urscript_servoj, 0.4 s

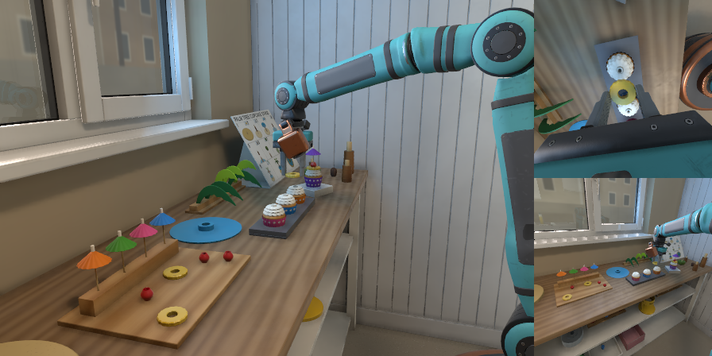R joints 6 7 97 0 75 -115, 722 -73 120, 0 0 -100, -95 -33 0, 44. Camera 87 903 373, 58 -78 -23, -80 -60 -2
servoj([0.1113, 0.1289, 1.7008, 0.0045, 1.3127, -2.0155])
rq_move(153)

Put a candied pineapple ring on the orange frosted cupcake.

servoj([0.1216, 0.1344, 1.6959, -0.0010, 1.3104, -2.0243])
rq_move(157)
